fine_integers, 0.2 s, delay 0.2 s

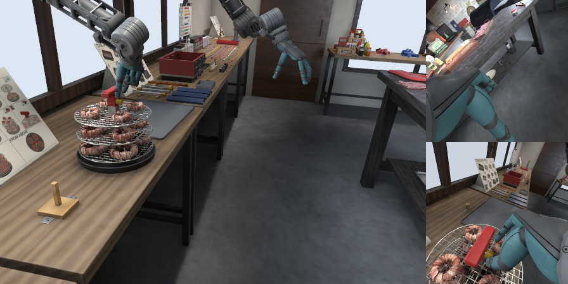R 185 -441 1089, -31 -13 -94, -41 91 1, 23, tips 16 20 125, 15 72 126, 7 43 66, -11 42 60. L 562 44 1103, 0 0 -100, -100 0 0, 96, tips 15 12 123, 21 -106 124, 4 -106 125, -13 -107 122. Base. Camera 914 -1126 1368, -45 79 -42, 86 52 5
18548,-44050,108854,5889,-27467,874,2286,1564,1980,12468,1490,7192,12573,667,4340,6640,-1067,4168,6001,56200,4448,110283,22216,-22207,1,9600,1506,1198,12309,2109,-10565,12424,397,-10618,12530,-1254,-10690,12154,0,0,0

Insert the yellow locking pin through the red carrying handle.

15829,-40191,115168,5889,-27440,861,2470,1528,1914,12465,1505,7513,12567,666,4346,7369,-993,4047,6595,56155,4442,110261,22222,-22205,-16,9600,1504,1197,12309,2111,-10564,12424,396,-10617,12530,-1256,-10690,12154,-5,14,-1
